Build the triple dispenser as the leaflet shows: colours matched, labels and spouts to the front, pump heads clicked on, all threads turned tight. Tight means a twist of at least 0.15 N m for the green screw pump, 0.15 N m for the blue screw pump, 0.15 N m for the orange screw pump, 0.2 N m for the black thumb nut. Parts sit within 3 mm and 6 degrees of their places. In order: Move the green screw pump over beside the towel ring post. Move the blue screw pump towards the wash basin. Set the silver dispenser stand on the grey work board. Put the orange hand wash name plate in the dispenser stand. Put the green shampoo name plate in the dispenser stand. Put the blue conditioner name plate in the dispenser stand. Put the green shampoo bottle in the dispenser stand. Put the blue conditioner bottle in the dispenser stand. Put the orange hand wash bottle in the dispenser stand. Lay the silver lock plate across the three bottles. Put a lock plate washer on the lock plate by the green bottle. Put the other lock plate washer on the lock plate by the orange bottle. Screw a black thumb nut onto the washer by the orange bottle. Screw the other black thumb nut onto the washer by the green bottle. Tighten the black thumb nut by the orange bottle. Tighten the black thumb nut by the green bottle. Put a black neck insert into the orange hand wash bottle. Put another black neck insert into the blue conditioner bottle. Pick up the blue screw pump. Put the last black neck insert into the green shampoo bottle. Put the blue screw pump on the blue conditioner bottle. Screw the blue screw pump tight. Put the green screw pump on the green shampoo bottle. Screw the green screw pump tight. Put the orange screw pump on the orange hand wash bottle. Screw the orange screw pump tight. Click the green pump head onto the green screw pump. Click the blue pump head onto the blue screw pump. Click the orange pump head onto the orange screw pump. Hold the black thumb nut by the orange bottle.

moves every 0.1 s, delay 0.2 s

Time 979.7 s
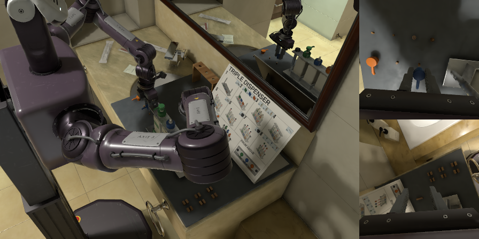C547 R538717397530595495406529482046e515617335 L471754505501600500552500415024e414646531

L501440496
L505442489499500501500e500472496
L512451475e517465490
L518461462500501501500e531464484
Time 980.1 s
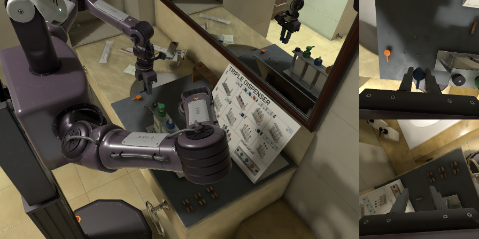C547 R537717397530595495406529482046e515617335 L472727503501600500552499415024e408635532

L524475453e541475480
L527486448e546485477
L526491447e547483471
L526491447e545485468
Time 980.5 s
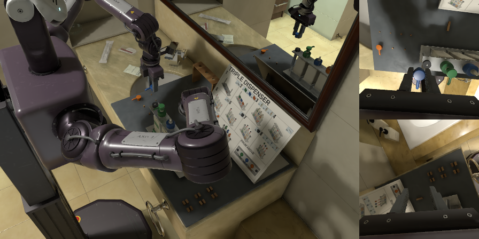C547 R538717397530595495406529482046e515617335 L481713486500600500551500414024e419621526

L525491448e542493467
L524493451499501500500e537498468
L518501462
L512510475
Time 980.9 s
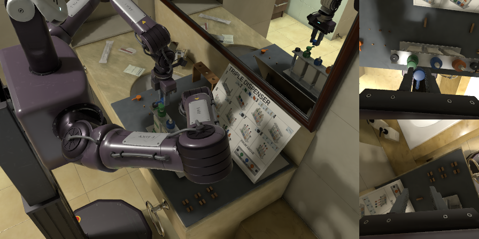C547 R538717397530595495406529482046e516617335 L493709463499600500551500414024e439615512

L505514489
L500515499
L498509501
hold
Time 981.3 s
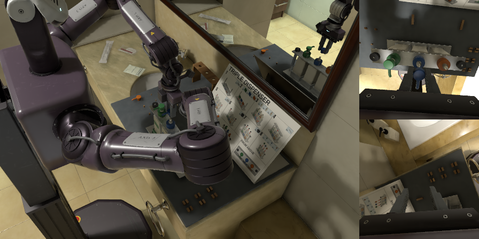C547 R538717397530595495406529482046e515617335 L498714453499600499551500414024e449617503

hold
hold
L499502501
L499505501500499500500
